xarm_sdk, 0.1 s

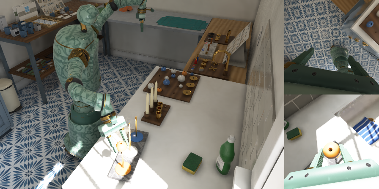R 378 -864 173, 37 -45 -81, -76 -65 1, 49. L 482 306 279, 0 0 -100, 0 -100 0, 110. Base. Camera 456 -1551 945, 1 81 -59, 100 -1 1
right.set_servo_cartesian([378.3, -864.0, 173.2, 179.4, -35.8, -49.4])
right.set_gripper_position(378)
left.set_servo_cartesian([481.9, 306.1, 279.1, -180.0, -0.2, 0.2])
left.set_gripper_position(850)
base.move(0.0, 0.0, 0.0)

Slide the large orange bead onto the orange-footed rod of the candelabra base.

right.set_servo_cartesian([379.8, -864.1, 167.6, 179.3, -36.0, -49.4])
right.set_gripper_position(358)
left.set_servo_cartesian([481.8, 306.1, 279.1, -180.0, -0.2, 0.2])
